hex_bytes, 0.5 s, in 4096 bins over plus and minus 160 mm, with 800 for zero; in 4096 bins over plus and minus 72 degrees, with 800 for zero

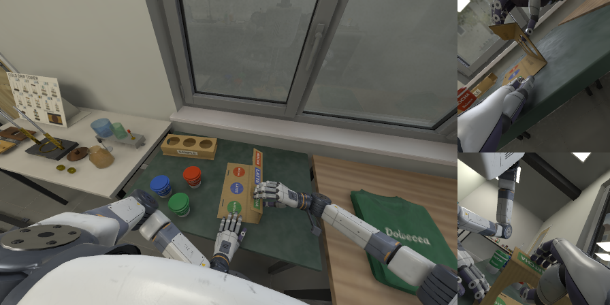R 122 567 267, -86 48 14, -48 -87 8, 52, tips 15 13 124, 21 81 125, 4 81 125, -13 81 121, -27 83 109. L 15 727 160, 9 95 29, -27 30 -91, 32, tips 56 -104 74, 27 -145 95, 4 -156 98, -18 -147 95, -40 -123 86. Base. Camera 1402, 0 74 68, 100 0 0

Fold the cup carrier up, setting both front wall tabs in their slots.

7FD7FFAC07EA8037FC74F8008008008008008008007FD80D800800800800800800800800800800800800D5280080080080081781680183B83580181E82180B805829800800800
